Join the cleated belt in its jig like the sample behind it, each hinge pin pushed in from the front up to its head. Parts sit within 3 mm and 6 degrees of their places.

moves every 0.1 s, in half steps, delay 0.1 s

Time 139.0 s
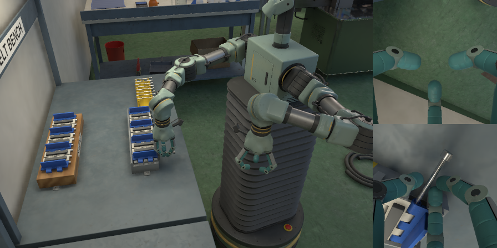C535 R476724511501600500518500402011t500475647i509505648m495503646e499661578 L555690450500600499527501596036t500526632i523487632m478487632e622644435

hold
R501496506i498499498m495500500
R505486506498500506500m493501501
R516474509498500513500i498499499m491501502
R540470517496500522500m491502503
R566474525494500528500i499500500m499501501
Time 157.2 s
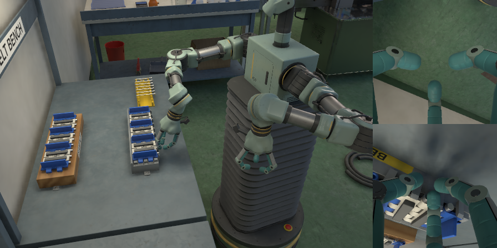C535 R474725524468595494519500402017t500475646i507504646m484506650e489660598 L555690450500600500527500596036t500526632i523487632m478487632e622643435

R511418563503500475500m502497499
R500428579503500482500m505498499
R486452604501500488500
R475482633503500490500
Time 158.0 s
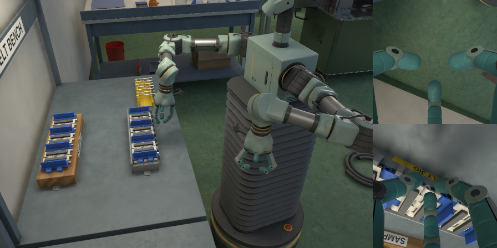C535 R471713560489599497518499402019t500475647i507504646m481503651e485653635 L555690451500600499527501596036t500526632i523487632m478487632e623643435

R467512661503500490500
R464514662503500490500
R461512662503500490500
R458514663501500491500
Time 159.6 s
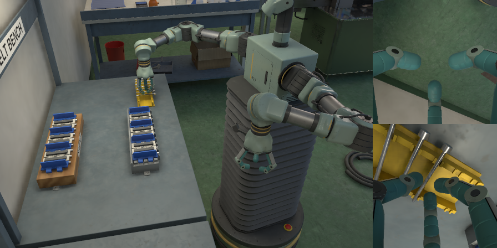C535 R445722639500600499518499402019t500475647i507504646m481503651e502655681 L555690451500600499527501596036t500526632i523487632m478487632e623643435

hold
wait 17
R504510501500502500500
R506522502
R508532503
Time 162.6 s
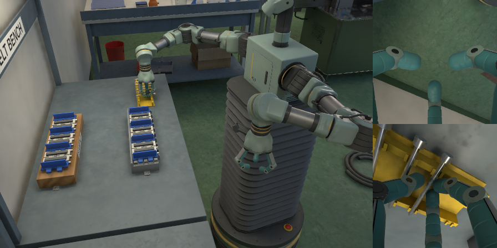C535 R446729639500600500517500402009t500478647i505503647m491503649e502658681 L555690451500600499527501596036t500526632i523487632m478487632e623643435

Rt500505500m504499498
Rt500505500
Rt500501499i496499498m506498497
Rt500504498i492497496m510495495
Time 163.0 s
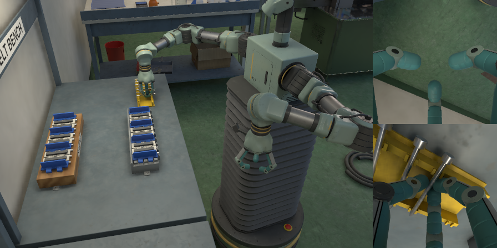C535 R446729639500600500517500402005t500483647i506502647m493503648e502658681 L555690451500600499527501596036t500526632i523487632m478487632e623643435

R502492501e493492493
R502482501
R504466498i492497496
R509454494
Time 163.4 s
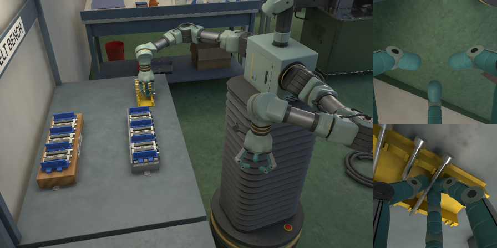C535 R446728639500600500517500402004t500483646i506502647m494502648e502657681 L555690451500600499527501596036t500526632i523487632m478487632e623643435

R526448474
R553452444
R580460414
R600466392
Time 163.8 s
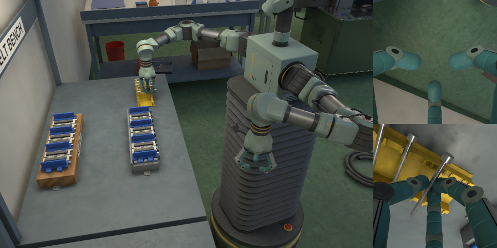C535 R451720633500600500517500402004t500483646i506502647m494502648e502654682 L555690451500600499527501596036t500526632i523487632m478487632e623643435

R604470380
R600474370
R587478360e452492423
R573484352
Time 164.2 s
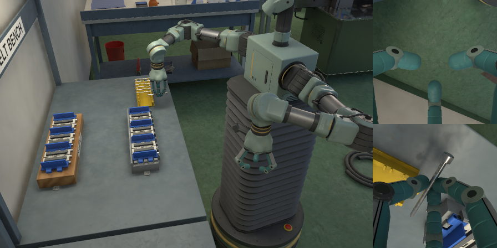C535 R466716616499600500517500402004t500483646i506502647m494502648e500653678 L555690451500600499527501596036t500526632i523487632m478487632e623643435

R556488345
R539492341
R527494337
R521496335
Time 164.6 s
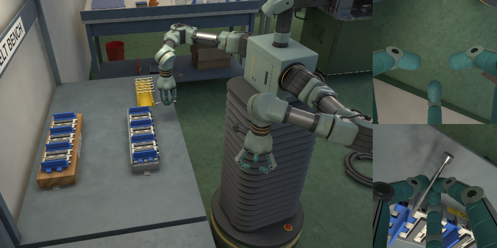C535 R476714591500600500517500402004t500483646i506502647m494502648e490652660 L555690451500600499527501596036t500526632i523487632m478487632e623643435

R520498336
R518498335
R518498335
R518498335
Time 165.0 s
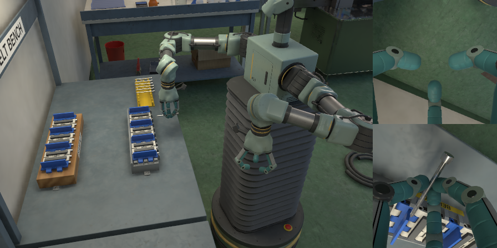C535 R479714563500600500517500402004t500483646i506502647m494502648e484653633 L555690450500600499527501596036t500526632i523487632m478487632e623643435

R517510354
R515530385
R510548425
R506554465
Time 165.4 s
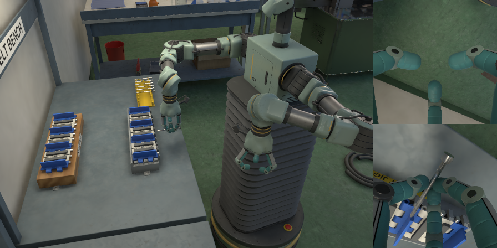C535 R482716537500600500517500402004t500483646i506502647m494502648e486655608 L555690450500600500527500596036t500526632i523487632m478487632e623643435

R503542490
R502524501
R502508501
hold
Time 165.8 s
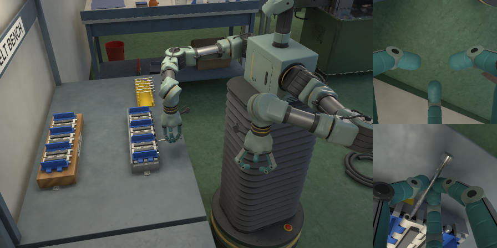C535 R483723532500600500517500402004t500483646i506502647m494502648e488660603 L555690451500600499527501596036t500526632i523487632m478487632e623643435

hold
hold
hold
hold
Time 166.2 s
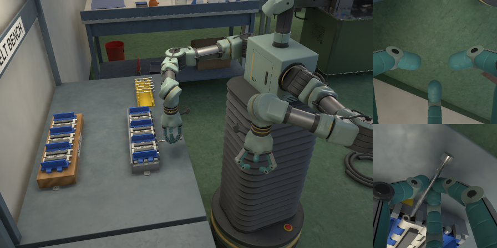C535 R483724532500600500517500402004t500483646i506502647m494502648e488660602 L555690450500600500527501596036t500526632i523487632m478487632e623643435

R501496506
R501496506
R501496506
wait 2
R502498504
hold
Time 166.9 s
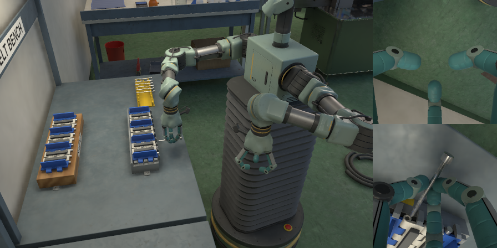C535 R483724532500600500517500402004t500483646i506502647m494502648e488660603 L555690450500600499527501596036t500526632i523487632m478487632e623643435

R500498503
R492502501500502497500
R484506498500506497500
R477506498
R475502497
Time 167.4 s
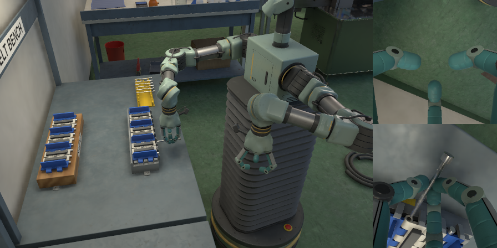C535 R481725532501600500516500401004t500483646i506502647m494502648e488661603 L555690450500600499527501596036t500526632i523487632m478487632e623643435

R471498496
R468496496
R465496497
R467496498
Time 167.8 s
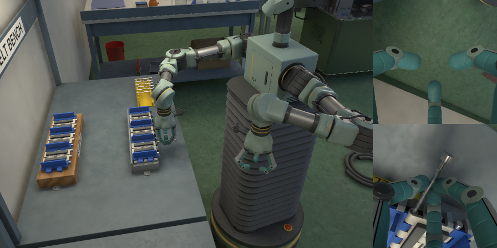C535 R476725531501600500515499401004t500483646i506502647m494502648e488661601 L555690450500600499527501596036t500526632i523487632m478487632e623643435

hold
hold
R498498503i493498497m508497496
Ri492498496
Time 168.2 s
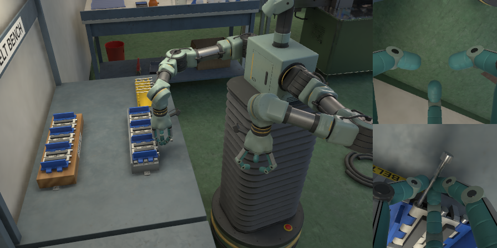C535 R473725530501600500515499401003t500483647i506502647m495502648e489660599 L555690450500600499527501596036t500526632i523487632m478487632e623643435

Ri492497496m508496495
Rt500504498
Rt500498499i501502500m499502500
hold
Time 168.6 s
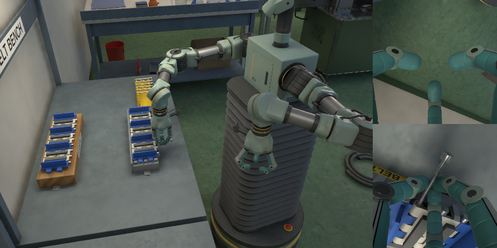C535 R472725530501600500515499401004t500483646i507502647m495502648e489660599 L555690450500600499527501596036t500526632i523487632m478487632e623643435

Rt500498500i500503500m500503500
Rt500498500i499502500
Rt500497500m499502500
Rt500497500i498501499m498501500
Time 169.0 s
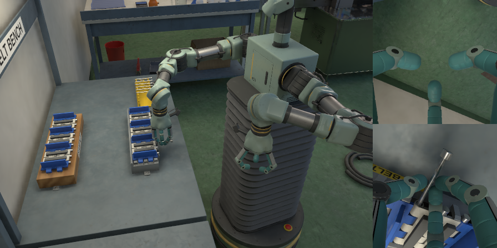C535 R472725530501600500515499401008t500480646i510504648m496504647e489660599 L555690450500600499527501596036t500526632i523487632m478487632e623643435

Rt500496501m498500500
Rm497499500
Rm497498500
Ri497500499
Rm497499500
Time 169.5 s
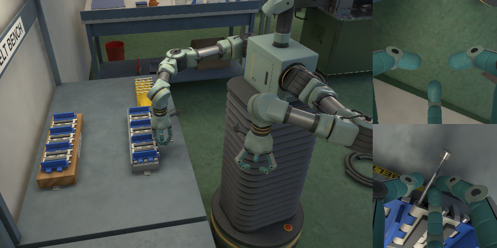C535 R472725530501600500515499401010t500476647i510504648m496502646e489660599 L555690450500600499527501596036t500526632i523487632m478487632e623643435

hold
hold
R506484505500500507500m492503502
R515472506498500513500m489505503
R540468517495498524500m487507504
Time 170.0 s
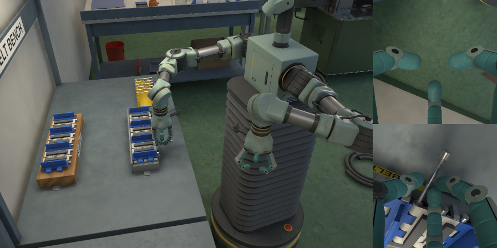C535 R473723530498600499515500401013t500476647i508505647m491504647e488659600 L555690450500600500527500596036t500526632i523487632m478487632e623643435

R566474525496498529500m498502501
R583484536495496534500m504499499
R586494535494496535500m507497498
R572508527494496532500m506498499
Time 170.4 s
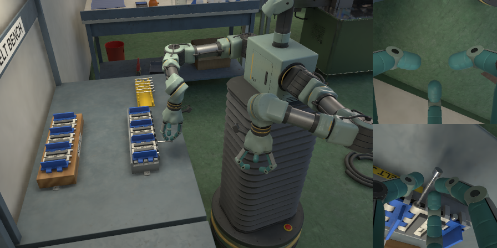C535 R484720535480598496517500401014t500476647i507504647m490505647e487657607 L555690451500600499527501596036t500526632i523487632m478487632e623643435

R551520518494498528500
R529530508496500519500
R512534504
R499526502
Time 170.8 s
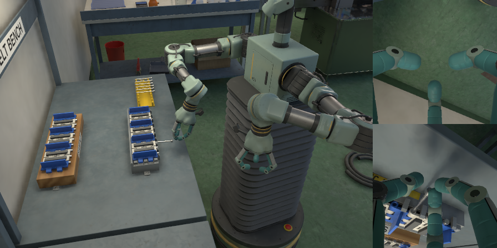C535 R490724537467594493518499402012t500476647i507504647m492505647e487657607 L555690450500600500527500596036t500526632i523487632m478487632e623643435

R490512500
R480502498
R472498497
R466496495
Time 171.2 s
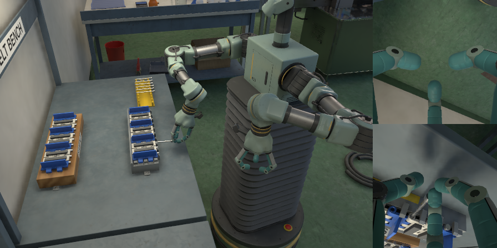C535 R487727536467594493518499402011t500476647i507504647m494504647e487660607 L555690450500600499527501596036t500526632i523487632m478487632e623643435

R463492493m499499499
R454492491
R447492491m497499499
R437496491m494500502
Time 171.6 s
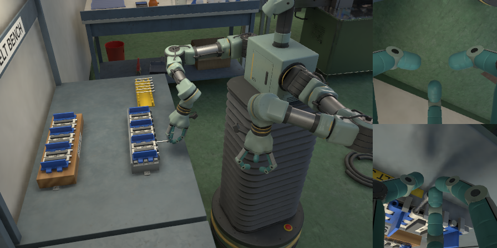C535 R480726534467594493518499402011t500476647i508505648m494503645e487660607 L555690450500600499527501596036t500526632i523487632m478487632e623643435

R437498491m498501502
R447496491
R460496493m502501501
R478496496m502500500
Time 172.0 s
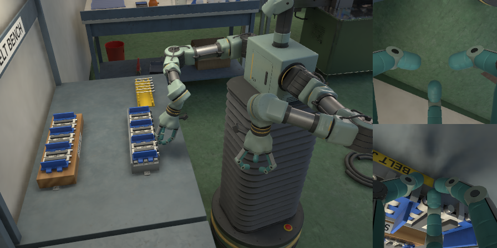C535 R471726533467594494518499402012t500476647i507504647m492504647e487660606 L555690450500600499527501596036t500526632i523487632m478487632e623643435

hold
Rm495501502
Rm491501503
Rm487502504
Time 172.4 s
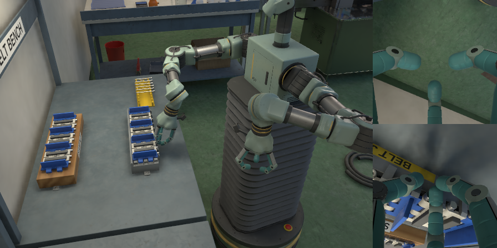C535 R470725532467594493518499402010t500476647i510505648m497503645e487660606 L555690450500600499527501596036t500526632i523487632m478487632e622643435

Rm483502505
Rm481502505
Rm479502506
Rm478502506
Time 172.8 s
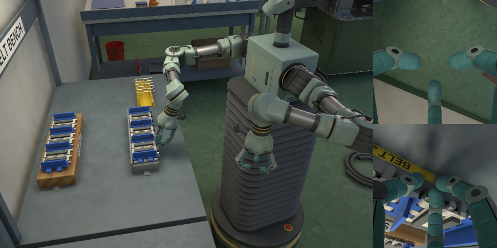C535 R470725532467594493518499402011t500476647i509505648m495504645e487660606 L555690450500600499527501596036t500526632i523487632m478487632e622643435

Rm477502507
R498498506m478502507
R513496512501502498500m479501507
R526484526501502491500
R529464546505502476500m483501505
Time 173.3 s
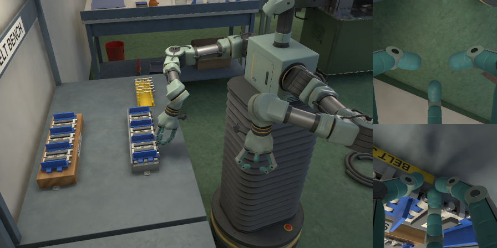C535 R472725532468594494518499402014t500476647i507504647m488505649e487660607 L555690450500600500527501596036t500526632i523487632m478487632e622643435

R523442561505500469500m494499502
R511430570506500472500m502499499
R499438583502500480500
R487460607502500487500
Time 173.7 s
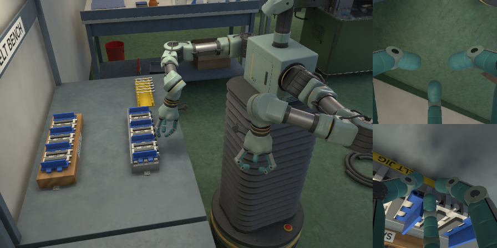C535 R475718540481598496518500402021t500476647i507504647m478504652e485655613 L555690450500600500527500596036t500526632i523487632m478487632e622643435

R476482631501500488500
R469498648503500490500e504494631
R465506657502500487500e513496635
R466508659504500488500
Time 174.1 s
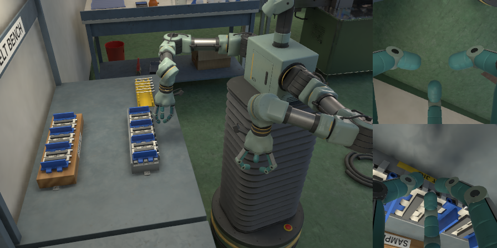C535 R471714563489599497518499402019t500476647i507504647m481504650e485652638 L555690450500600500527500596036t500526632i523487632m478487632e623643435

R468510660502500487500
R468508657503500490500
R464508659503500490500
R460508657501500491500
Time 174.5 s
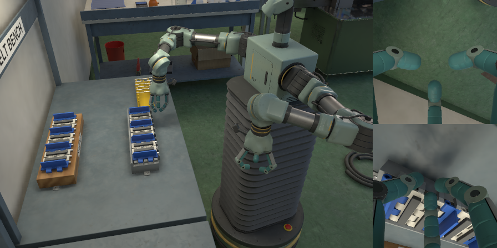C535 R465716586495600498518499402019t500476647i507504647m481504650e489652655 L555690451500600500527500596036t500526632i523487632m478487632e623643435

R456508656502500494500
R453508654501500496500
R448508653502500497500
R448508650
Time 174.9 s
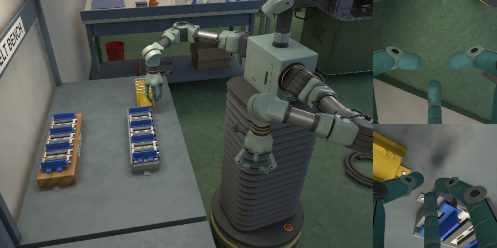C535 R457718615500600499518499402019t500476647i507504647m481504650e498652675 L555690451500600499527501596036t500526632i523487632m478487632e623643435

R448510643
R452510631
R461514608
R472516579
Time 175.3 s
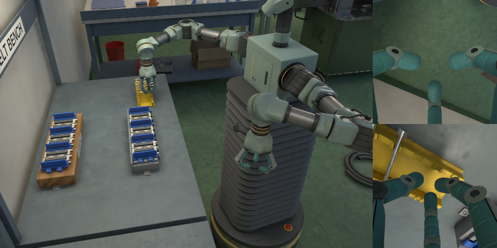C535 R449719636501600499518499402019t500476647i507504647m481504650e502653682 L555690451500600499527501596036t500526632i523487632m478487632e623643435

R485516548
R494510522
hold
hold
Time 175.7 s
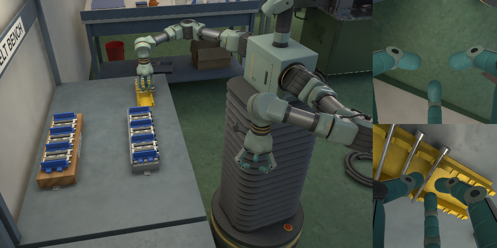C535 R445722647501600500518500402019t500476647i507504647m481504650e504654684 L555690451500600499527501596036t500526632i523487632m478487632e623643435

hold
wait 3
R502498497
hold
hold
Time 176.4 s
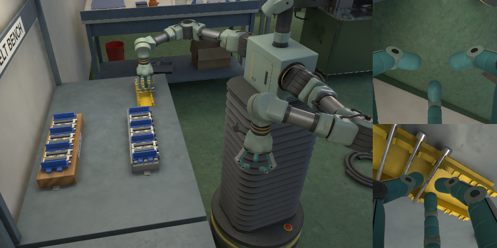C535 R444722647500600500518500402019t500476647i507504647m481504650e504654684 L555690451500600499527501596036t500526632i523487632m478487632e623643435

R503496500
hold
hold
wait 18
R503512500
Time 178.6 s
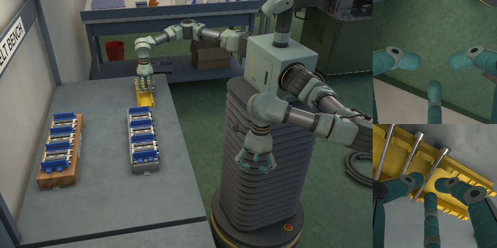C535 R445722646500600500518500402019t500476647i507504647m481504650e504654684 L555690451500600499527501596036t500526632i523487632m478487632e623643435

R504524501
R504534501
R503532502499502502500
R502522501
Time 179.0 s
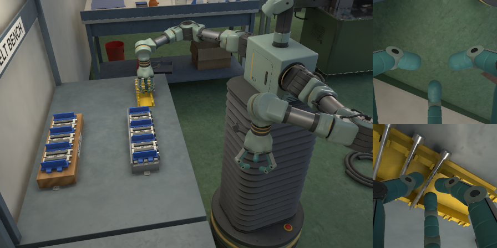C535 R445727646500600500518500402019t500476647i507504647m481504650e504657684 L555690451500600499527501596036t500526632i523487632m478487632e623643435

hold
hold
Ri500499499
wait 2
Rt500506499i497498500m515498496
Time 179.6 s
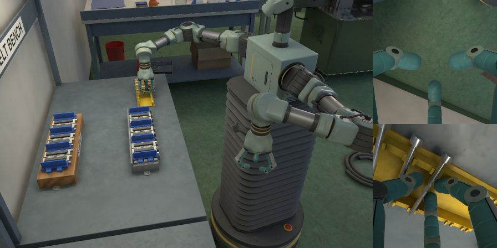C535 R445729646500600499517500401018t500476647i507503646m481504650e504657684 L555690451500600499527501596036t500526632i523487632m478487632e623643435

hold
Rt500506500
Rt500504500
Rt500499500i498500499
Rt500503499i494498497m508497496
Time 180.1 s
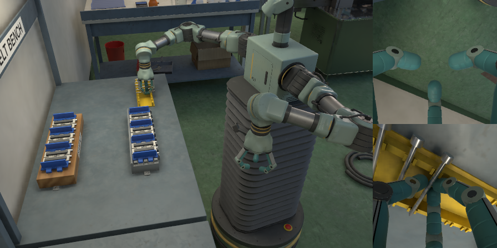C535 R445729647500600500517500401005t500482647i506502647m493503648e504657684 L555690451500600499527501596036t500526632i523487632m478487632e623643435

Rt500503498i493497496m509497495
Rt500504498m509496495
R503492500i492497496
R503482500e495486496
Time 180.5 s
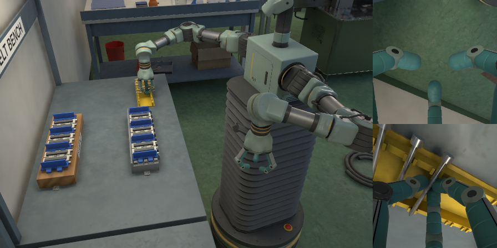C535 R445729646500600500517500401004t500482646i505501647m494502647e504657684 L555690451500600499527501596036t500526632i523487632m478487632e623643435

R505470496
R510458490
R526454472
R548454444
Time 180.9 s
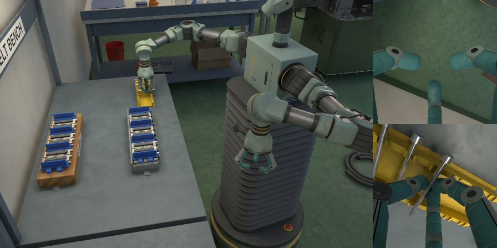C535 R445725646500600499517500401004t500482646i505501647m493501647e504655684 L555690451500600499527501596036t500526632i523487632m478487632e623644435

R570460415
R586466395
R594470381
R596474372
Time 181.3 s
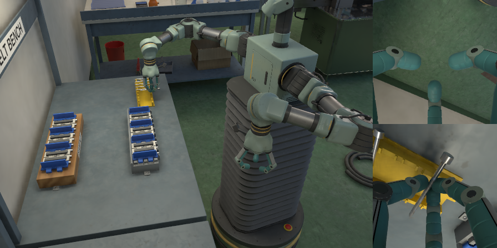C535 R457718631499600500517500401004t500482646i505501647m493501647e504652684 L555690451500600499527501596036t500526632i523487632m478487632e623644435

R590476365
R580480360
R564484354
R551490349e439496384
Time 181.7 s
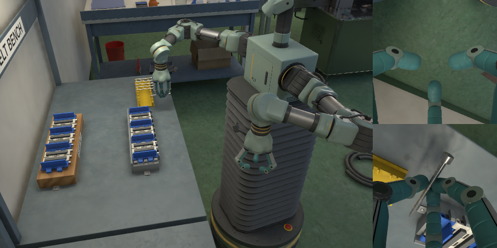C535 R470715612499600500517500401004t500482646i505501647m493501647e499652676 L555690451500600499527501596036t500526632i523487632m478487632e623643435

R537494344
R526496341498498499500
R520496339
R518496340
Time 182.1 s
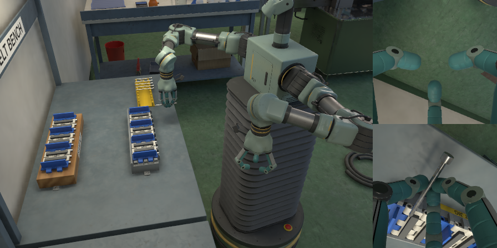C535 R477714586500600500517500401004t500482646i505501647m493501647e489651655 L555690451500600499527501596036t500526632i523487632m478487632e622644435

R517500344
R516502349
R514514362
R511532382
